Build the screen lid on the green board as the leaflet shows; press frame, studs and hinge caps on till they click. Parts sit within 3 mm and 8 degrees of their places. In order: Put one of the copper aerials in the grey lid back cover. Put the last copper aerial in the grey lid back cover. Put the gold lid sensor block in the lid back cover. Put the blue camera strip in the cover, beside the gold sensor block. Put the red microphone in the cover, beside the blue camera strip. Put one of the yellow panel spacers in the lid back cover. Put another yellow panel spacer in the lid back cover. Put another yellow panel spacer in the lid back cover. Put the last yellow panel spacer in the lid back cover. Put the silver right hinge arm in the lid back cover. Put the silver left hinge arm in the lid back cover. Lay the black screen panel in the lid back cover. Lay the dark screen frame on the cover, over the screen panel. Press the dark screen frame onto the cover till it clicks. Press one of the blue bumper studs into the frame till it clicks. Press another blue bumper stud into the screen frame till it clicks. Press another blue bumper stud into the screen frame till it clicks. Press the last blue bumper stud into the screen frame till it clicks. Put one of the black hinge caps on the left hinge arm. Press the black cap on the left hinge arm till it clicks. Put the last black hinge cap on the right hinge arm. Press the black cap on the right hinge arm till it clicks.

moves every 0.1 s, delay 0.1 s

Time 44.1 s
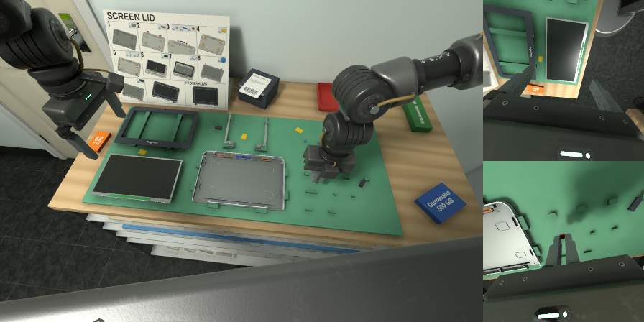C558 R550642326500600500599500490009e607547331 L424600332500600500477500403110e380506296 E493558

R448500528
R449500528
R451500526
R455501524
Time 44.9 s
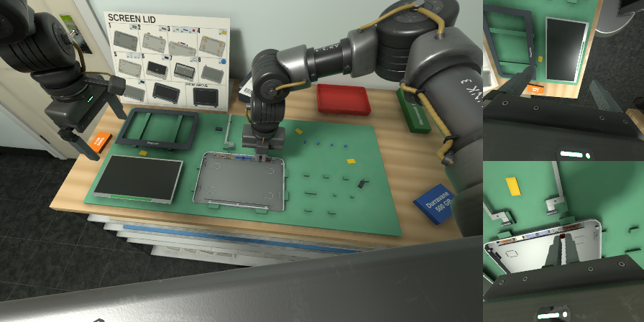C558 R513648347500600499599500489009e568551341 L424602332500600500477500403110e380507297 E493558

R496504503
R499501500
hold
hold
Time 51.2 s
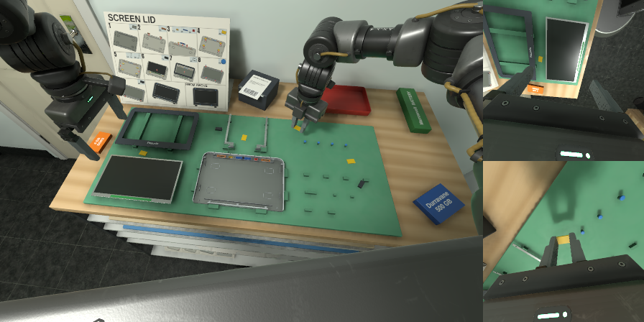C558 R546645373500600500577500437023e588550338 L424602332500600500477500403110e380507297 E493558

R466498452500477500500
R463499448500475500500e485496504
R464501449499476500500
R469509456499480500500
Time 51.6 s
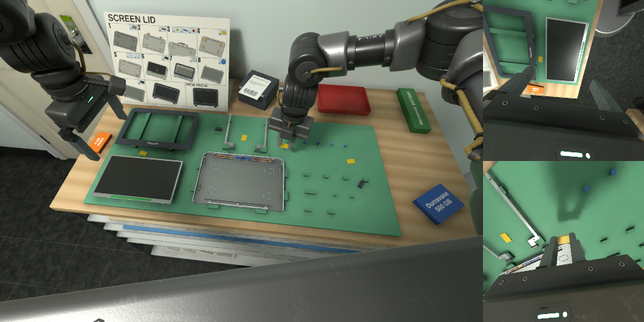C558 R531644353500600501594500466023e585549339 L424602332500600500477500403110e380507297 E493558

R475517465499484500500
R483516477500489500500
R490511485500493500500
R496505493500496501500
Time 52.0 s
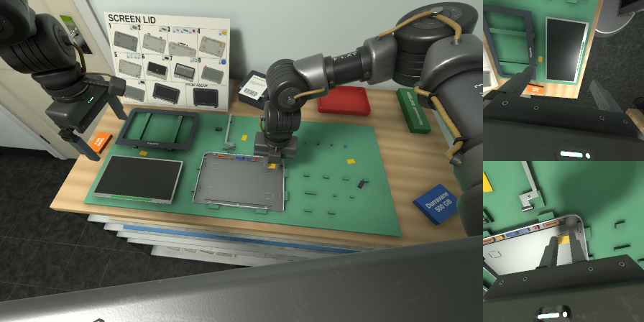C558 R522650340500600500599500486023e576553340 L424602332500600500477500403110e380507297 E493558

hold
hold
hold
R500503501
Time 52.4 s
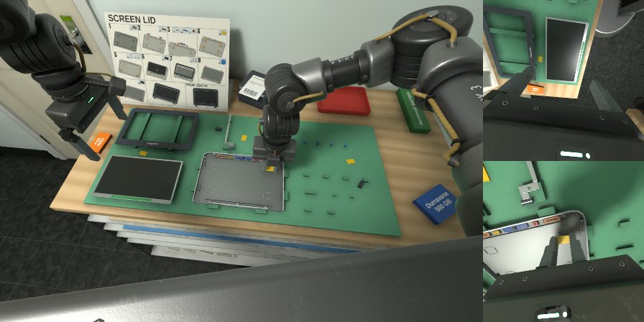C558 R521650339500600500599500489023e576554340 L424602332500600500477500403110e380507297 E493558

R500506501
R500507500
R500505500
R500503500
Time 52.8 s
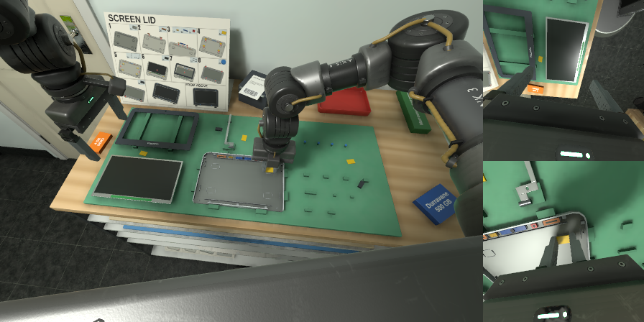C558 R521653339500600500599500489023e575556340 L424602332500600500477500403110e380507297 E493558

hold
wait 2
R500500500500500500510
R500500500500500500506
hold
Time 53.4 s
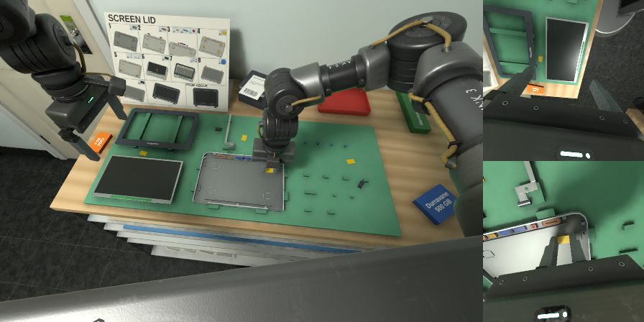C558 R521653339500600500599500489023e575557340 L424602332500600500477500403110e380507297 E493558

hold
hold
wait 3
R500491500
R501484500500500500507
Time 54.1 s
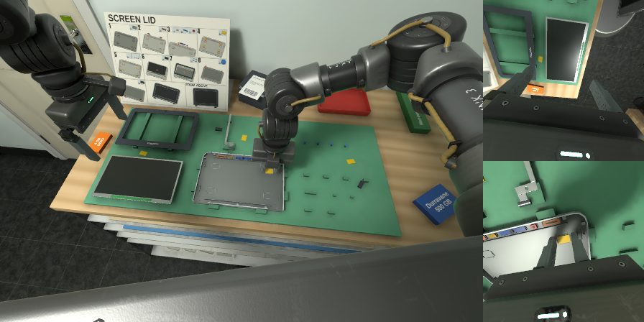C558 R521653339500600500599500489029e575557340 L424602332500600500477500403110e380507297 E493558

R505483501
R510485501
R519487502500498500500
R529490504500497500500
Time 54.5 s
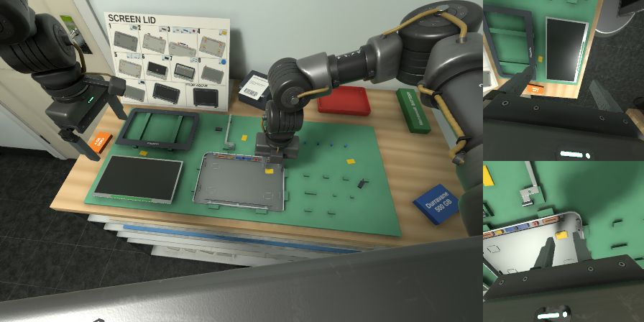C558 R523647339500600500599500489036e578552340 L424602332500600500477500403110e380507297 E493558

R541495505499496500500e538490491
R550498507500495500500
R556499508500495500500
R559500507500495500500
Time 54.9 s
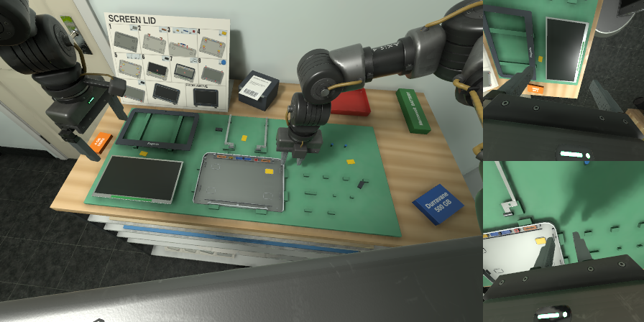C558 R540644341500600500600500495036e594548336 L424602332500600500477500403110e380508297 E493558

R561500508500494499500
R560500508500494499500
R557500508500495500500
R553501507500495500500e535496474
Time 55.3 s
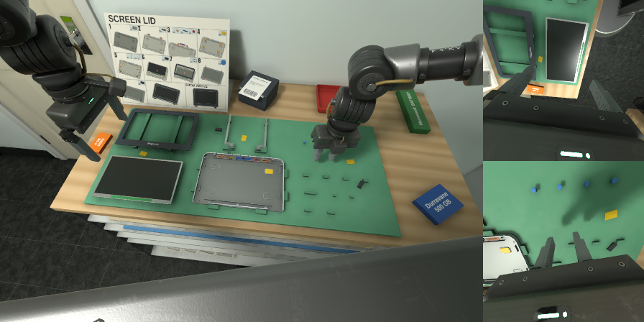C558 R565644345500600500600500503036e615547326 L424602332500600500477500403110e379508297 E493558

R544508505500496500500e524500480
R535514504500497500500
R524514503500498499500
R514510502
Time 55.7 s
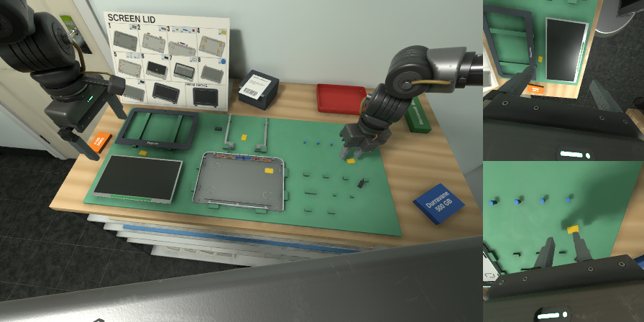C558 R584647347499600500600501509036e627547316 L424601332500600500477500403110e379507297 E493558

R506504501
R502501500
hold
hold
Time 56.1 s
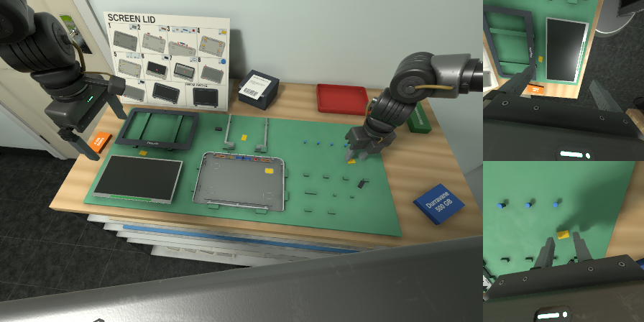C558 R588649348500600500600500510036e628548315 L424602332500600500477500403110e380507297 E493558

R500507500500499500500
R500513500
R500512500
R499506501
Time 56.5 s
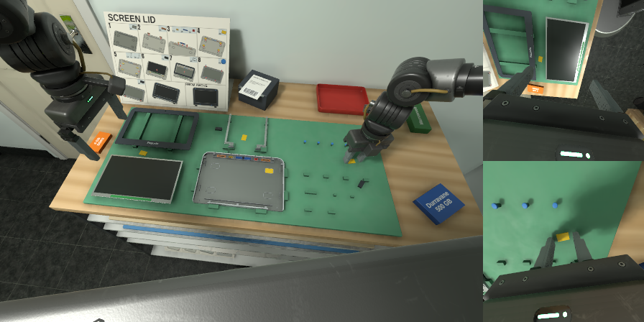C558 R588653348500600500599500511036e628550315 L424602332500600500477500403110e380507297 E493558

R499502500
hold
R500500500500500500484
hold
hold
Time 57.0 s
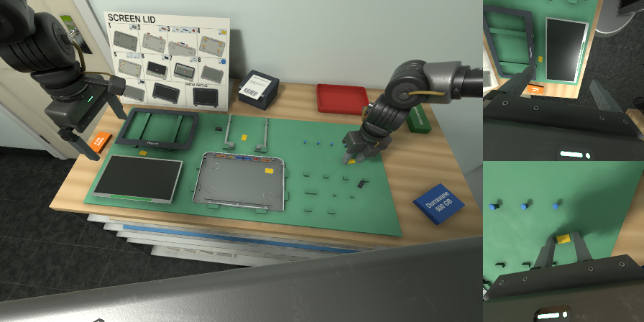C558 R588654348500600500599500511036e627551316 L424602332500600500477500403110e380507297 E493558

hold
hold
hold
R500489499500500500495
R499480499
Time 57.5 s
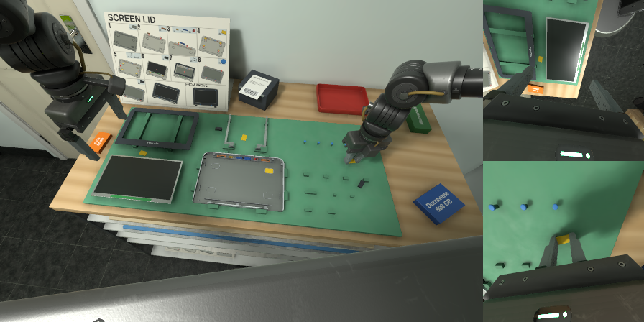C558 R588654348500600500599500511023e627551316 L424602332500600500477500403110e380507297 E493558

R495479498500501500500
R490483495
R480488491500502500500
R469491487500503500500e486494512
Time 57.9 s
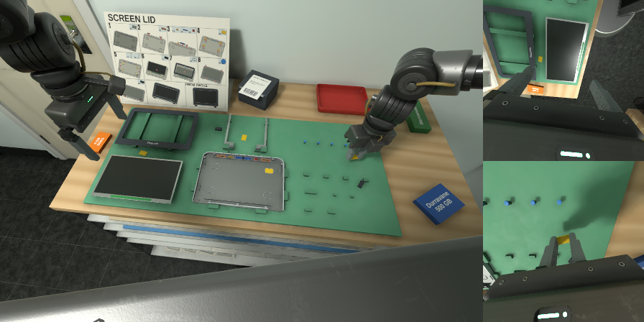C558 R586646347500600500600500510023e628547315 L424602332500600500477500403110e380507297 E493558

R457495482500504500500e478495519
R447498477500505500500
R442500474499505500500
R440500474499505500500
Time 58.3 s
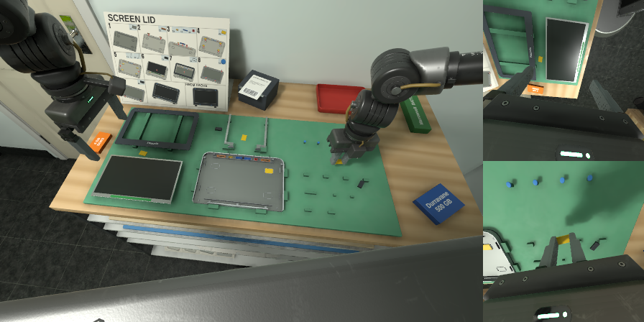C558 R569644340500600501600500504023e619546323 L424602332500600500477500403110e379507297 E493558

R440500474500505501500
R440500473500505501500e441504527
R442500474500506500500e437502523 Le500500500
R445501475499505500500e438504518
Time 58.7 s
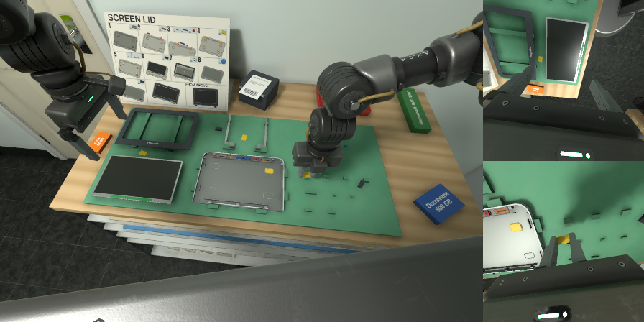C558 R543644328500600500600500497023e597548335 L424602332500600500477500403110e380507297 E493558

R453509479499504500500
R463516484500504500500
R476516489
R486510494500501501500
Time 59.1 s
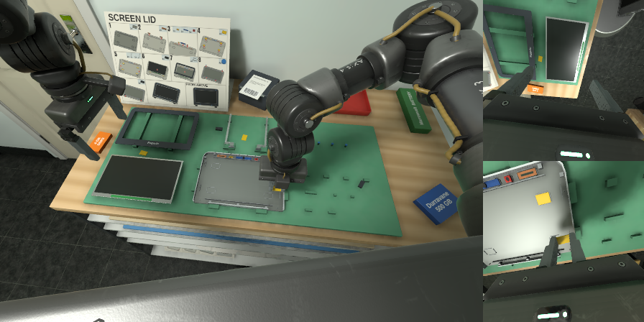C558 R523647320501600500599499490023e573553341 L424602332500600500477500403110e380507297 E493558

R494505497
hold
hold
R500500500
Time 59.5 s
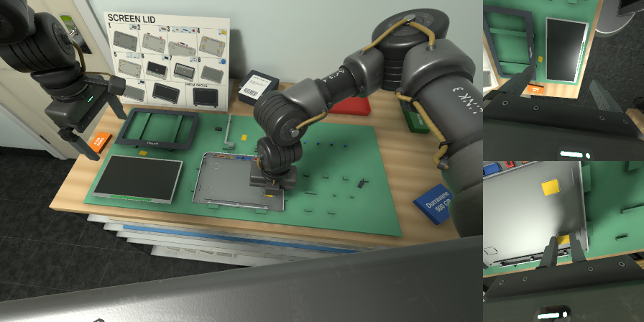C558 R519650318500600500599500489023e569556341 L424602332500600500477500403110e380507297 E493558

hold
R500503500
R500505501
R500506500
R500506500
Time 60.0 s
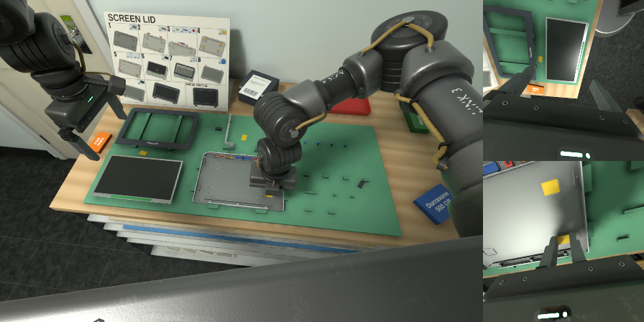C558 R519651318500600500599500489023e569557341 L424602332500600500477500403110e380507297 E493558

hold
hold
hold
R500500500500500500510
R500500500500500500505
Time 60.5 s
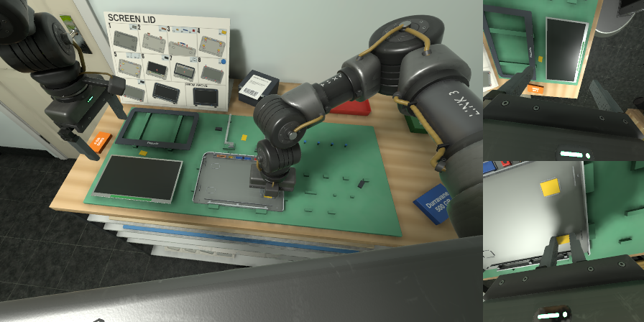C558 R519653318500600500599500489023e569558341 L424602332500600500477500403110e380507297 E493558

hold
hold
hold
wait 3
R500492500 L500503501500497500460
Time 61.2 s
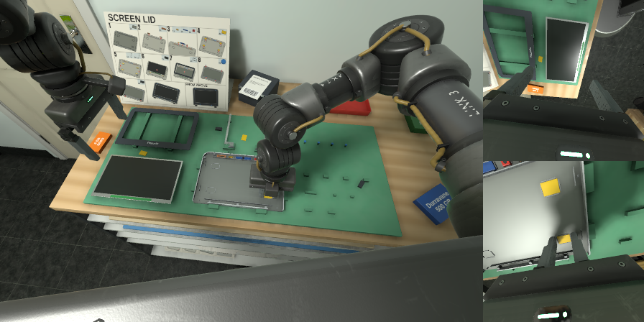C558 R519653318500600500599500489028e569558341 L424602332500600500477500403110e380507297 E493558

R501484500 L499507504500493500460
R505482499 L498514507500487500460
R510484499e508483500 L497521511500481500460
R520480500e515469499 L497529515500474500460
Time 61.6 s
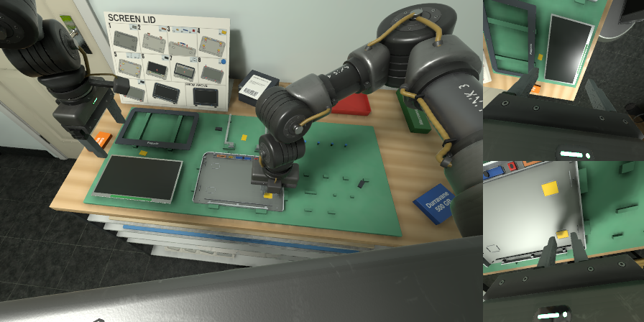C558 R520647318500600500599500489028e570554341 L424606334500600499491500400084e380510299 E493558

R530475500e527463497 L496535519500468500460
R541482498 L495539520501464501466
R550494497 L495541521501462501500
R554500498 L496543522500462500500
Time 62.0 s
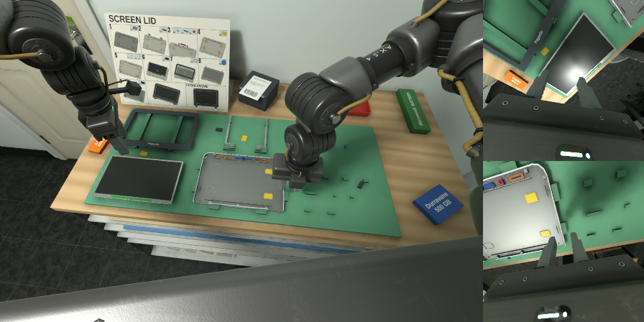C558 R534640317500600500599500489028e581543339 L422622342500600500539500408049e382521305 E493558

R553500498 L496542522500462500500
R545500498 L495540521501463500500
R534500498 L495537519501466500500
R523500499 L495532516501471500500
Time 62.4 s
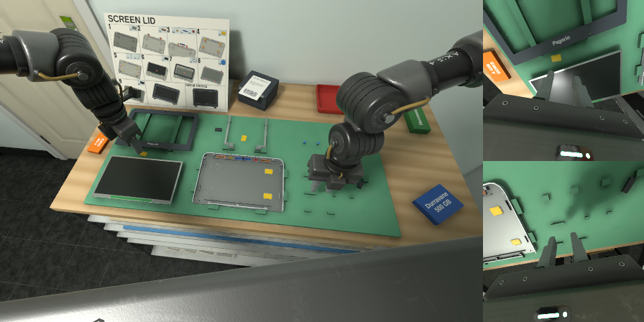C558 R555640316499600500599500489028e605544331 L420640351500600499581499442036e384537311 E493558

R514500499 L496525513501477501500
R507500500 L498517510501485500500
Re498495500 L499510506501491500500
L499504502500496500500e501502502
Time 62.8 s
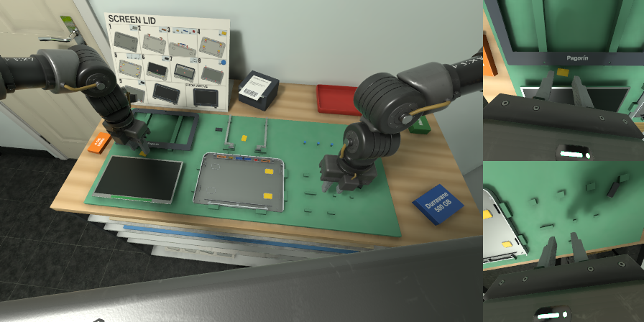C558 R560640316500600499599500489028e614544326 L418650356500600500595500468036e388547314 E493558

Le502498501
L500499500
hold
R500500500
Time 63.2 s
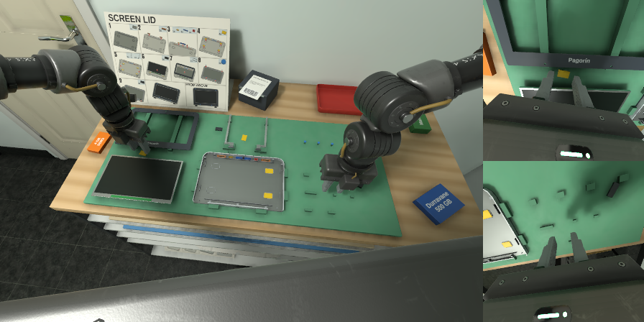C558 R560639316500600500599500489028e613542327 L418650357500600500596500471036e389547314 E493558

hold
hold
hold
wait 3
L500506500500499500500
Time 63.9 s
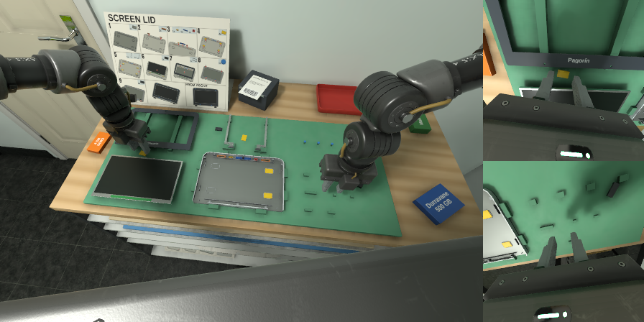C558 R560639316500600500599500489028e613542327 L418650357500600500596500470036e388547314 E493558

L499512500
L500512500
L500507500501500500500
hold
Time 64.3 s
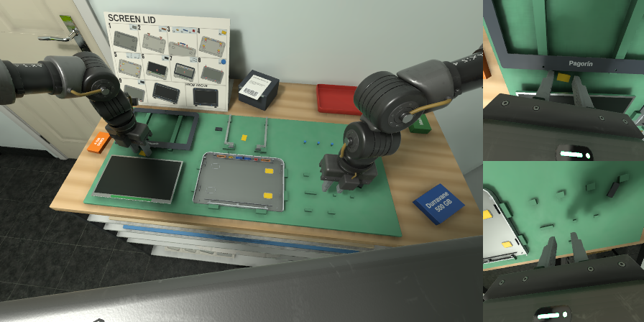C558 R560639316500600499599500489028e613542327 L418654357500600500596500471036e389550315 E493558

hold
L500500500
L500500500500500500484
hold
hold
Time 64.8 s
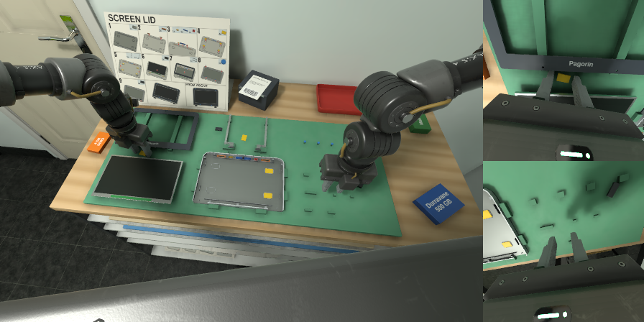C558 R560639316500600500599500489028e613542327 L418654357500600500596500471036e389550315 E493558

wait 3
L500500500500500500495
hold
hold
L500490500
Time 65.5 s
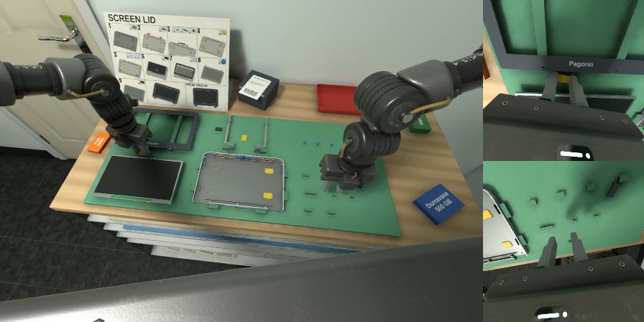C558 R560639316500600499599500489028e613542327 L418654357500600500596500471023e389550314 E493558

L500480499
L504479497
L509485494
L517488490499498500500
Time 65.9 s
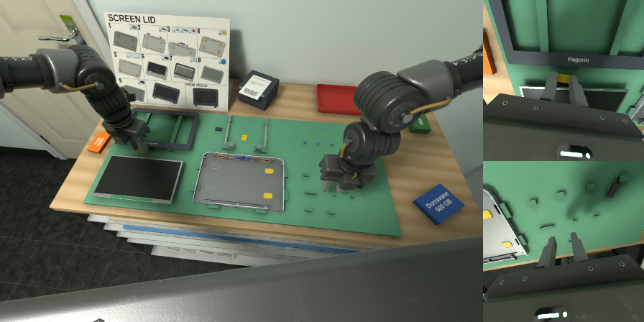C558 R560639316500600500599500489028e613542327 L419648356500600501596500471023e388546314 E493558

L525490486500497500500
L535494480500497500500
L544497475500497500500
L550500471499496500500e522502511
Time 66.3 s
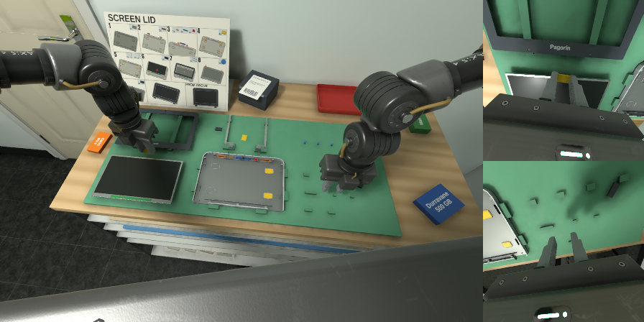C558 R560639316500600499599500489028e613542327 L429644350500600501597500475023e389544314 E493558

L551500470499495500500e529500513
L552500470500495500500e532504513
L553499470500496500500e536506513
L550501470499496500500e536507513
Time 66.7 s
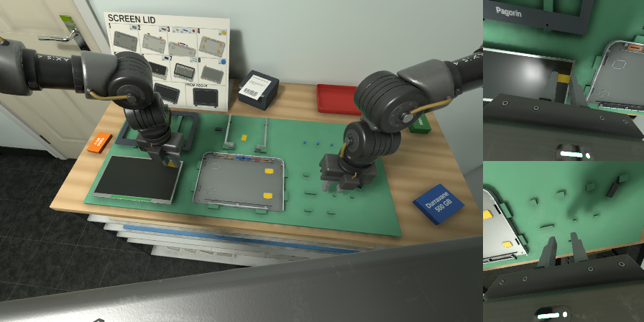C558 R560639316500600500599500489028e613542327 L451644338500600501598500481023e401545320 E493558

Re501499500 L547501473499496500500e538506511
L539510477500496500500e535511509
L531518481
L520515488500498499500
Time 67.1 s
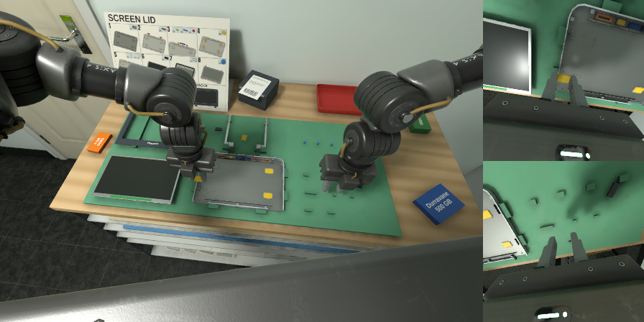C558 R560639316500600499599500489028e613542327 L470645327499600500599501487023e417548324 E493558

L511509493
L505505497
hold
L500500500
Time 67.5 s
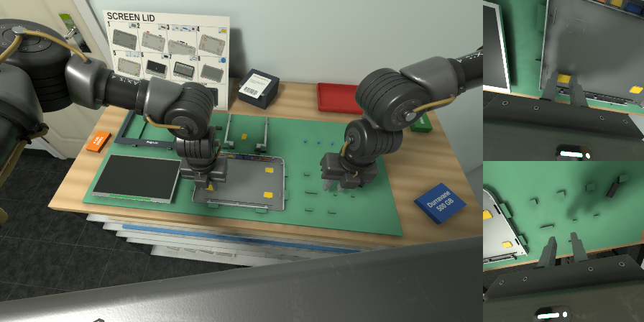C558 R560638316500600500599500489028e613541326 L476649323500600500599500489023e423552325 E493558

hold
hold
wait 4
L500503500
L500506500
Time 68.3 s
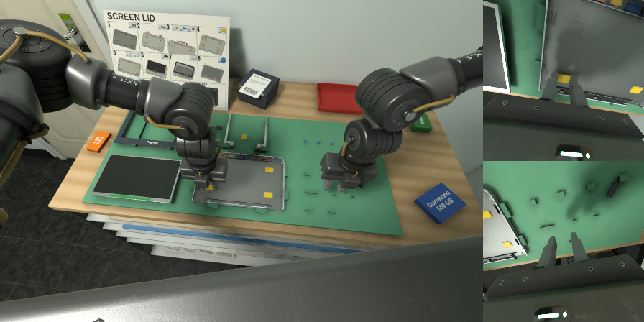C558 R560638316500600500599500489028e613541326 L476649323500600500599500489023e422552325 E493558

L500507500
L500506500
L500504500
hold
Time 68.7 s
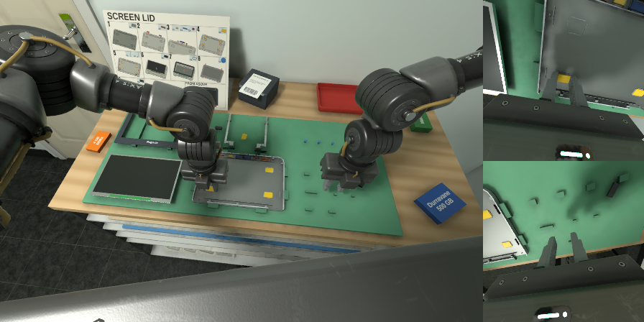C558 R560638316500600499599500489028e613541326 L476651323500600500599500489023e423554325 E493558

hold
L500500500500500500510
L500500500500500500505
hold
hold
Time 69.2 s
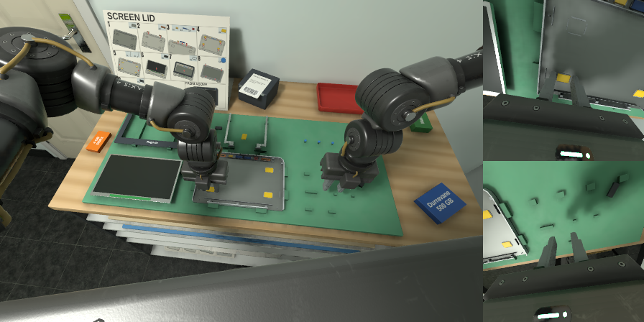C558 R560638316500600500599500489028e613541326 L476652323500600500599500489033e423554325 E493558

hold
hold
R497500503500498500508 L499491499
R492501507500495500500 L499484500
R485502514500490500500 L495482501
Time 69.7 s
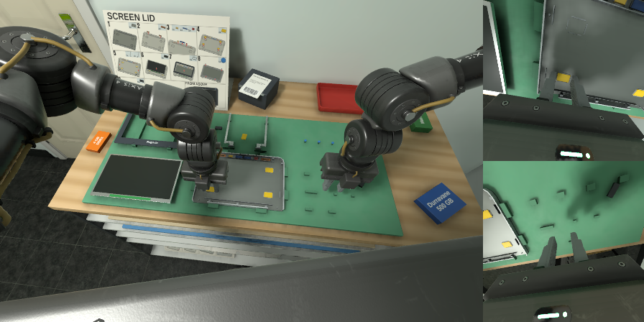C558 R560638317500600500600500490028e613541327 L476650323500600500599500489028e422553325 E493558

R478504520500485500500 L489484502
R470505529501479500500 L479479503
R463506535501475500500 L469475505
R458507538500472500500e459502517 L457483507
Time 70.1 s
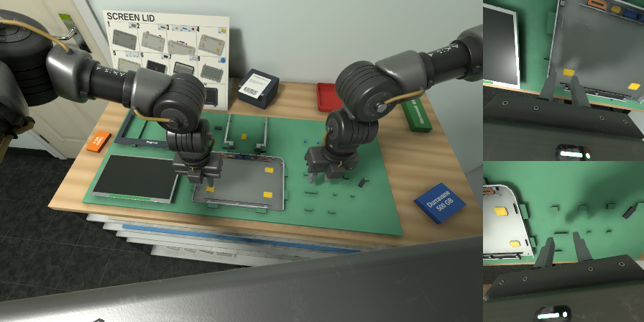C558 R551640325500600500599500512036e604542332 L472642324500600500599500489028e417547324 E493558

R456506540500470500500e455500516 L448494508
R456504542500469500500e453500513 L443499509
R455502543501468500500e453498511 L440500510
R456501541501469501500e453497508 L442501509
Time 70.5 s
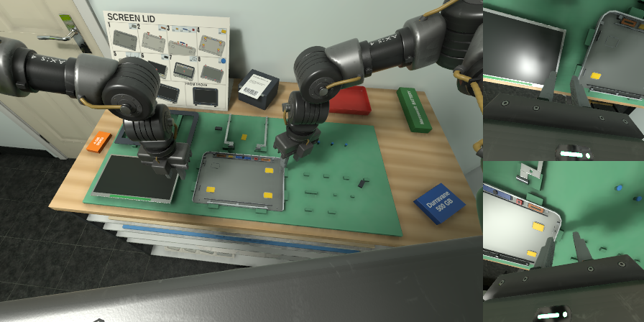C558 R533642343501600499585500553036e585543338 L451638327500600500599500489028e397542318 E493558

R456499542501469501500 L445499509
R459500540501470500500 L454500506
R461501537501472500500 L464500506
R468507531500477500500 L475500504
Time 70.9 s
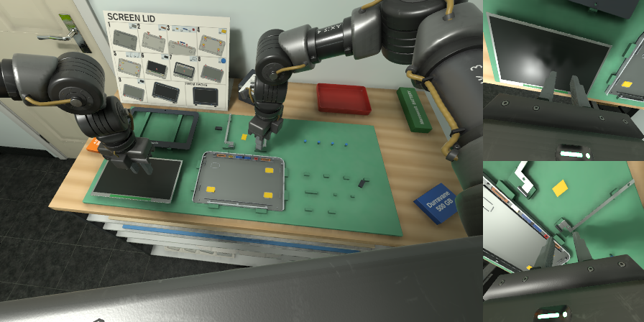C558 R515643360500600500553500585036e564542341 L428638331501600500599499489028e379542308 E493558

R475514525500482501500 L485500502
R484514517501488501500 L494499501
R491510510501493500500
R497505505501496500500
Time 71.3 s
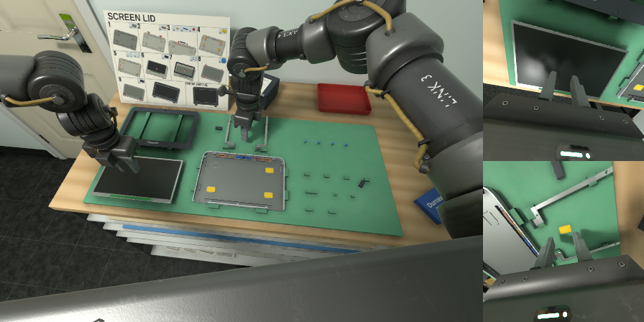C558 R503647371500600499528501596036e547547340 L421638332501600500599499489028e374542304 E493558

hold
R501500500
hold
hold
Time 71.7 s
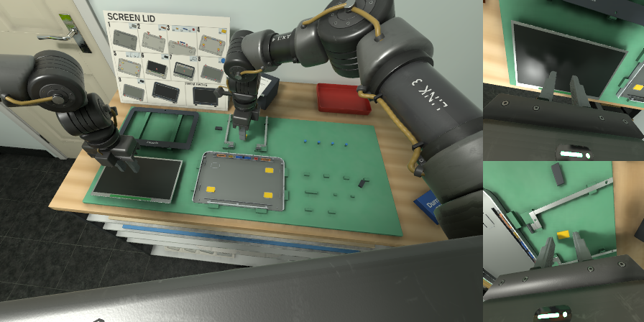C558 R502649372500600500524500597036e545548340 L421638332500600500599500489028e374542304 E493558

hold
R500507500
R500513500
R500512500
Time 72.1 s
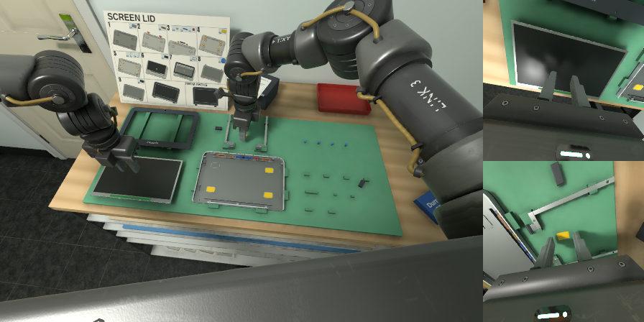C558 R502651372500600500525500597036e545548340 L421638332500600500599500489028e374542304 E493558

R500507500
L500500500
hold
R501500500500500500484
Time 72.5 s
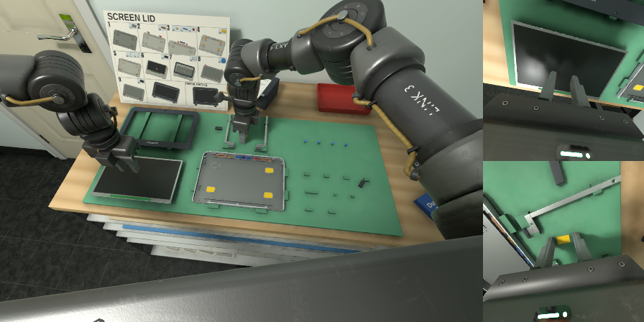C558 R502653372500600500525500597036e544551339 L421638332500600500599500489028e374542304 E493558

R501500500
hold
hold
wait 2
R500489500500500500495
